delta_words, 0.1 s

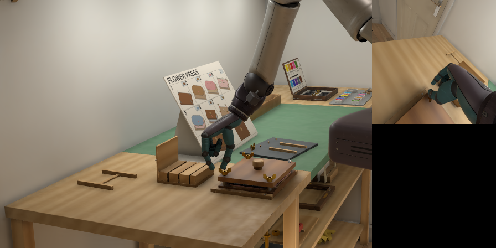R 67 432 1434, -1 98 -18, -100 -1 0, 4, tips 15 33 124, 15 62 125, 7 43 75, -10 40 66, -22 39 59. Base. Camera 505, -1 22 98, 100 4 0

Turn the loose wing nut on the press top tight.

R right 22 up 7 away 9 tipaway 9 ccw 37 tipleft 3 open 1t499499501i500500500m500500500r500500500l500500500 B500500500
